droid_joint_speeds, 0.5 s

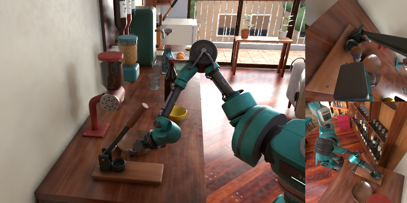R joints 27 132 -36 130 -149 45 -116, 323 -508 997, 60 -57 -57, -3 -72 69, 0. Torso joints 434. Camera 715 172 1603, -54 -71 -45, -80 60 -1

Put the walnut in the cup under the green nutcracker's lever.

[-0.12, -0.17, 0.05, -0.17, -0.07, 0.01, -0.04, 1.00, 0.000]
